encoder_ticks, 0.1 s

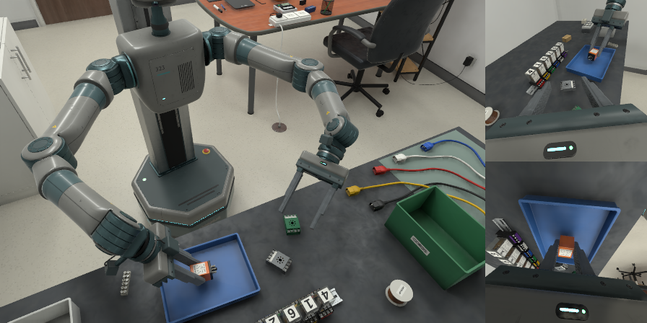R joints 94 40 -87 57 -67 73 -56, 818 -304 845, 25 47 -84, -93 36 -8, 34. L joints 93 18 -86 52 -50 48 -49, 871 -27 925, 32 -80 -50, -93 -37 0, 78. Torso joints 491. Camera 1155 -411 1607, -56 40 -72, 57 82 1
3118,2504,1054,2696,1284,2879,1414,34,3104,2255,1065,2641,1484,2594,1489,78,491

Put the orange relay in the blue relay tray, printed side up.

3103,2487,1051,2657,1298,2900,1429,24,3105,2256,1065,2643,1484,2594,1490,78,491
